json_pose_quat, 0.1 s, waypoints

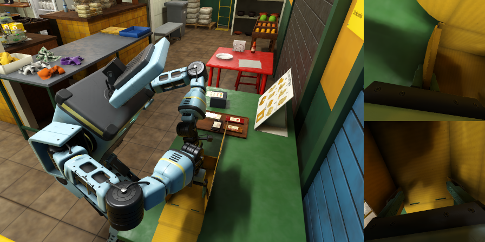R 487 -87 41, 0 -1 -100, 100 5 0, 108. L 487 97 25, 36 4 -93, 3 -100 -2, 9. Base. Camera 643 -661 810, -26 78 -57, 94 33 1
{"right": {"position": [0.487, -0.087, 0.041], "rotation": [0.004, 0.690, 0.724, -0.006], "gripper": 0.108}, "left": {"position": [0.487, 0.097, 0.025], "rotation": [0.015, -0.983, -0.015, -0.185], "gripper": 0.009}, "base": [0.000, 0.000, 0.000]}

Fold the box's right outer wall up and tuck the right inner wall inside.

{"right": {"position": [0.487, -0.093, 0.048], "rotation": [0.004, 0.690, 0.724, -0.005]}, "left": {"position": [0.487, 0.097, 0.024], "rotation": [0.028, -0.982, -0.016, -0.187], "gripper": 0.001}, "base": [0.000, 0.000, 0.001]}
